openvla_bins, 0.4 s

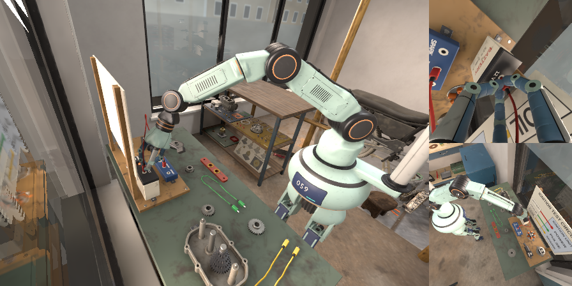R -241 82 720, -45 87 21, -62 -13 -78, 1, tips 0 -2 143, 11 6 145, -10 4 145. Base. Camera 613, 9 -83 -55

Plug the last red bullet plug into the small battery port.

129 131 128 124 168 155 22 128 134 123 131 126 130 124 125 130 128 128 128
